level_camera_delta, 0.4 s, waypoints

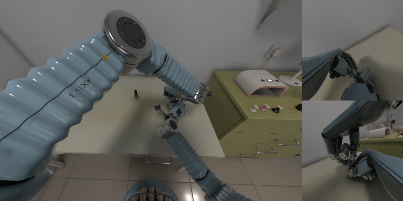R 129 486 415, -37 64 67, 83 -9 54, 0, tips 18 73 128, 16 107 128, 6 64 80, -10 64 58, -22 63 51. L 125 441 423, 0 100 0, 36 0 -93, 10, tips 16 -70 128, 25 -99 128, 7 -96 128, -9 -63 71, -20 -61 62. Camera 509, 0 74 67, 100 0 0

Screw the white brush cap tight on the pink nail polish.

R500501501500500500501t499517493i503479494m501500496r500500500l501500500 L501500501500546500490t502476492i498512496m498508495r500500494l501500494
